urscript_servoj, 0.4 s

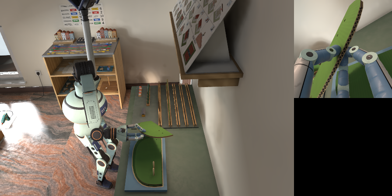R joints 53 54 96 102 79 4, 538 -332 1025, 92 36 -12, 4 -42 -91, 1, tips 0 -12 146, 4 4 146, -6 4 146. Torso joints 320. Base. Camera 879 -1192 1909, -27 77 -57, 95 30 -6
servoj([0.9226, 0.9343, 1.6833, 1.7865, 1.3812, 0.0656])
rq_move(253)
set_thumb([0.000, -0.012, 0.146])
set_index([0.004, 0.004, 0.146])
set_middle([-0.006, 0.004, 0.146])
set_torso([0.320])
set_base([0.000, 0.000, 0.0000])

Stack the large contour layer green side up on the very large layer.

servoj([0.9611, 1.0415, 1.6380, 1.9678, 1.3695, 0.1955])
rq_move(198)
set_thumb([0.000, 0.014, 0.129])
set_index([-0.026, -0.015, 0.117])
set_middle([0.024, -0.014, 0.118])
